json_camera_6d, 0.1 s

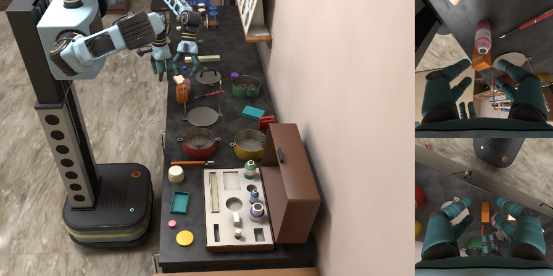R -180 -257 1532, 0 74 68, -43 -61 66, 40, tips 19 -28 131, 19 28 131, -19 28 131, -19 -28 131. L -93 -273 1622, -11 97 22, 98 15 -16, 46, tips 18 31 131, 19 -31 131, -19 -31 131, -19 31 131. Base. Camera 1013, 0 -74 -68
{"right": {"position": [-0.180, -0.257, 1.532], "rotation": [-0.903, 0.288, -0.317, -0.429, -0.613, 0.664], "gripper": 0.040, "thumb": [0.019, -0.028, 0.131], "index": [0.019, 0.028, 0.131], "middle": [-0.019, 0.028, 0.131], "ring": [-0.019, -0.028, 0.131]}, "left": {"position": [-0.093, -0.273, 1.622], "rotation": [0.185, -0.199, 0.962, 0.976, 0.148, -0.158], "gripper": 0.046, "thumb": [0.018, 0.031, 0.131], "index": [0.019, -0.031, 0.131], "middle": [-0.019, -0.031, 0.131], "ring": [-0.019, 0.031, 0.131]}, "base": [0.000, 0.000, 0.000]}

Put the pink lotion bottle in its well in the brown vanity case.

{"right": {"position": [-0.180, -0.257, 1.532], "rotation": [-0.903, 0.288, -0.317, -0.429, -0.614, 0.663], "gripper": 0.040, "thumb": [0.019, -0.028, 0.131], "index": [0.019, 0.028, 0.131], "middle": [-0.019, 0.028, 0.131], "ring": [-0.019, -0.028, 0.131]}, "left": {"position": [-0.093, -0.271, 1.623], "rotation": [0.183, -0.200, 0.963, 0.977, 0.147, -0.155], "gripper": 0.046, "thumb": [0.018, 0.031, 0.131], "index": [0.019, -0.031, 0.131], "middle": [-0.019, -0.031, 0.131], "ring": [-0.019, 0.032, 0.131]}, "base": [0.000, 0.000, 0.000]}
